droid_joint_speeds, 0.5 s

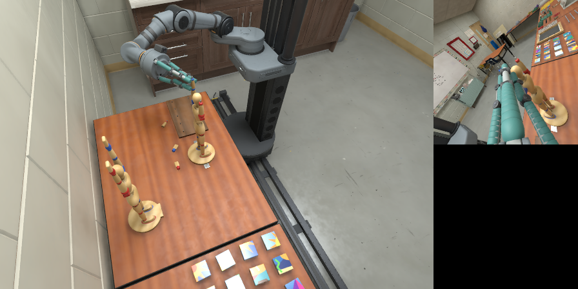R joints 30 -53 59 52 46 119 -155, 498 372 373, -51 86 -1, 86 51 5, 21. Torso joints 691. Base. Camera 666 1048 920, -23 -56 -79, -93 37 0

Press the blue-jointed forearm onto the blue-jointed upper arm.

[0.00, 0.00, 0.00, 0.00, 0.00, 0.01, -0.01, 0.66, 0.001, 0.000, 0.000, 0.000]
